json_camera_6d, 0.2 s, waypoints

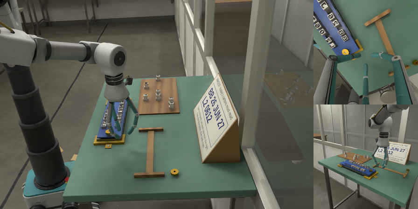R -127 100 1050, 5 86 51, 52 41 -75, 36, tips 0 -24 199, 21 13 199, -21 12 199. Base. Camera 680, -5 -86 -50
{"arm": {"position": [-0.127, 0.100, 1.050], "rotation": [0.853, -0.301, 0.427, 0.520, 0.409, -0.750], "gripper": 0.036, "thumb": [0.000, -0.024, 0.199], "index": [0.021, 0.013, 0.199], "middle": [-0.021, 0.012, 0.199]}, "base": [0.000, 0.000, 0.000]}

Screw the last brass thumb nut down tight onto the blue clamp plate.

{"arm": {"position": [-0.081, 0.118, 1.015], "rotation": [0.440, -0.472, 0.764, 0.896, 0.178, -0.407], "gripper": 0.037, "thumb": [0.000, -0.025, 0.200], "index": [0.021, 0.012, 0.199], "middle": [-0.021, 0.012, 0.199]}, "base": [0.000, 0.000, 0.000]}
